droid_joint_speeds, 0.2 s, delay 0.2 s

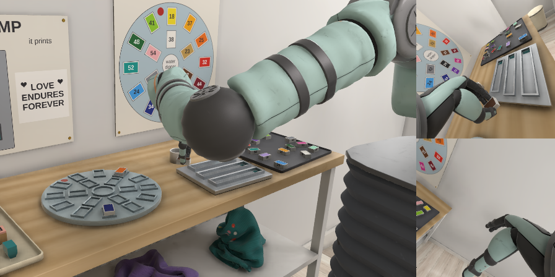R joints 78 82 -53 116 -134 90 -152, 506 -268 1110, 0 0 -100, 100 0 0, 81, tips 13 -10 103, 18 89 104, 3 90 105. L joints 1 66 -6 111 95 -60 -6, 410 356 865, 3 -3 -100, -77 63 -5, 14, tips 12 -26 104, 17 -52 105, 4 -53 105. Torso joints 265. Base. Camera -345 805 1199, 79 -53 -31, -55 -84 5

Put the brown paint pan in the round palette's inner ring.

[0.00, 0.00, 0.00, 0.00, 0.00, 0.00, 0.00, 0.00, 0.000, 0.000, 0.000, 0.000, 0.000, 0.000, 0.000, 0.000, 0.000, -0.21, 0.09, 0.24, -0.32, -0.02, 0.16, 0.16, 1.00, 0.000, 0.000, 0.000, 0.000, 0.000, 0.000, 0.000, 0.000, 0.000, 0.000, 0.000, 0.000, 0.00]
